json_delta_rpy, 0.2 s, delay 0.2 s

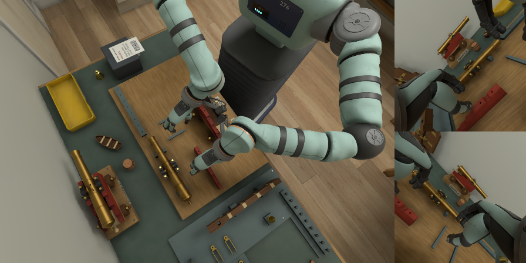R 580 27 124, 1 1 -100, 97 -25 1, 35, tips 13 15 105, 18 63 106, 3 63 106. L 618 161 94, 1 1 -100, -97 25 -1, 28, tips 13 -19 105, 18 -59 105, 3 -61 105. Base. Camera 734 213 770, -26 -19 -95, -68 73 4

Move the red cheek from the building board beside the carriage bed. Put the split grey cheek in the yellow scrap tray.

{"right": {"position": {"x": -42.8, "y": 12.2, "z": 2.5}, "grip": 0.27, "thumb": {"thumb_x": 0.4, "thumb_y": 3.3, "thumb_z": -1.0}, "index": {"index_x": 0.0, "index_y": -1.3, "index_z": -0.5}}, "left": {"position": {"x": -0.9, "y": 0.0, "z": 0.0}, "thumb": {"thumb_x": 0.1, "thumb_y": 2.0, "thumb_z": 0.1}}}
